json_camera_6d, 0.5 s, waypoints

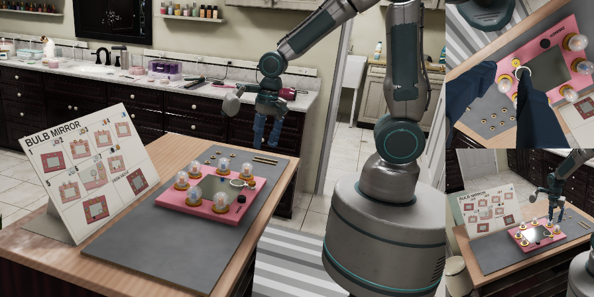R 113 -14 1176, -14 93 34, -93 0 -37, 36. Base. Camera 609, 6 -93 -37
{"arm": {"position": [0.113, -0.014, 1.176], "rotation": [0.343, 0.369, -0.864, -0.929, -0.002, -0.370], "gripper": 0.036}, "base": [0.000, 0.000, 0.000]}

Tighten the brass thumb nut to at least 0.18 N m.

{"arm": {"position": [0.119, -0.025, 1.170], "rotation": [0.344, 0.364, -0.866, -0.930, 0.003, -0.368], "gripper": 0.036}, "base": [0.000, 0.000, 0.000]}
